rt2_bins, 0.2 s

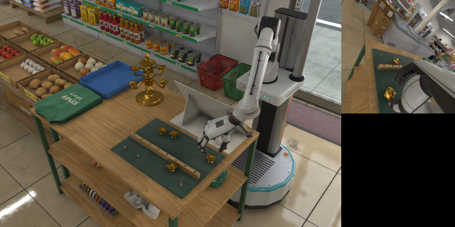R 713 124 918, -6 -11 -99, 74 -67 3, 58, tips 21 27 177, 34 106 178, 9 106 178, -14 57 94, -31 55 84. Base. Camera 1700 793 2041, -57 -55 -61, -69 73 -1

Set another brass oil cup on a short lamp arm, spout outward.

0 127 127 116 128 128 128 150 128 131 128 128 127 128 128 127 128 128 128 128 128 128 128 128 128 128
